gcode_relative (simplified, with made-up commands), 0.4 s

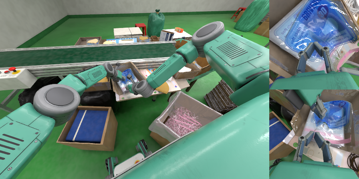R 538 -180 735, 77 16 -61, 15 -99 -6, 3. L 643 -184 713, 20 -56 -80, -56 -74 38, 0. Base. Head -25 50. Camera 112 -35 1234, 58 -27 -77, -42 -91 0

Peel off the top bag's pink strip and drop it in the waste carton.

T1 G91 G1 X2.7 Y0.3 Z-7.2 A-0.2 B0.5 C0.4 S0.4
